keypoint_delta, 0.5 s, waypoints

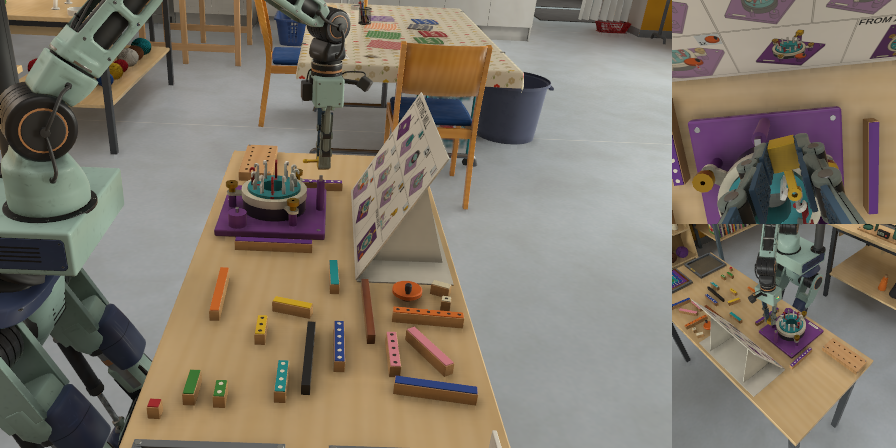R -4 525 1334, 0 100 0, 17 0 -99, 23. Base. Camera 686, 2 46 89, 100 -4 0

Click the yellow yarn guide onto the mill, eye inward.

R497528530506500479492500524 B500500500
